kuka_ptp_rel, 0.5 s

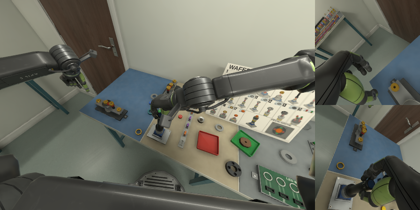R joints 112 29 -105 131 -110 51 -120, 339 22 172, -1 0 -100, 59 81 -1, 19, tips 15 29 124, 24 62 126, 6 66 126, -10 40 66, -22 39 60. L joints 118 68 -119 106 -118 89 -83, 482 439 174, 0 0 -100, -51 -86 0, 41, tips 15 -19 124, 24 -74 125, 6 -75 125, -10 -40 66, -22 -39 60. Torso joints 431. Base. Head 6 50. Camera 99 10 545, 63 6 -77, 10 -99 0

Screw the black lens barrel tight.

R: PTP_REL {A1 1.64, A2 -12.13, A3 1.98, A4 1.17, A5 -4.07, A6 24.72, A7 43.30}
R: GRIP(0.8)
R: SET_thumb({thumb_x 1.5, thumb_y 11.5, thumb_z -4.2})
R: SET_index({index_x -1.2, index_y -3.2, index_z -2.4})
R: SET_middle({middle_x 0.1, middle_y -8.9, middle_z -2.5})
R: SET_ring({ring_x 0.0, ring_y 0.0, ring_z -3.9})
R: SET_little({little_x 1.4, little_y 0.0, little_z -3.9})
L: PTP_REL {A1 -0.13, A2 0.01, A3 -0.07, A4 -0.03, A5 -0.09, A6 -0.17, A7 0.06}
L: GRIP(40.5)
SET_torso({t1 1.1})
